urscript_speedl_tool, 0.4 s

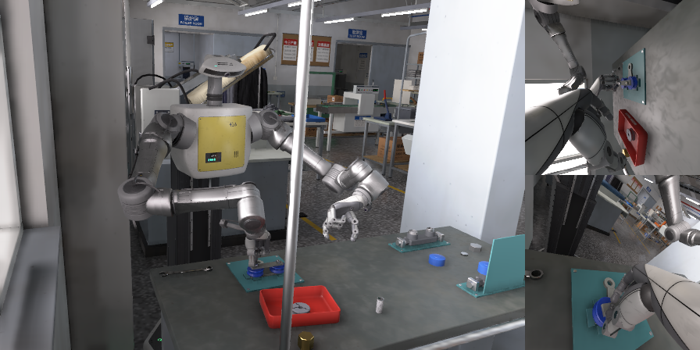R 3 626 1260, 0 100 -1, 29 1 96, 5, tips 17 35 123, 18 66 124, 7 47 79, -11 44 71. L 271 526 1269, -11 64 -76, 99 4 -10, 43, tips 12 -10 134, 16 -91 135, 7 -47 80, -11 -43 71. Camera 678, 1 25 97, 100 -4 0

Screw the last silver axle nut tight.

speedl(in_tool([-0.003, 0.000, 0.006, -0.01, 0.00, -1.27]), a=5) # right
rq_move(244) # right
set_thumb([0.000, 0.000, 0.000]) # right
set_index([0.000, 0.000, 0.000]) # right
set_middle([0.000, 0.001, 0.002]) # right
set_ring([0.000, 0.000, 0.000]) # right
speedl(in_tool([0.001, 0.002, 0.000, 0.00, 0.00, 0.00]), a=5) # left
rq_move(148) # left
set_thumb([0.000, 0.000, 0.000]) # left
set_index([0.000, 0.000, 0.000]) # left
set_middle([0.000, 0.000, 0.000]) # left
set_ring([0.000, 0.000, 0.000]) # left
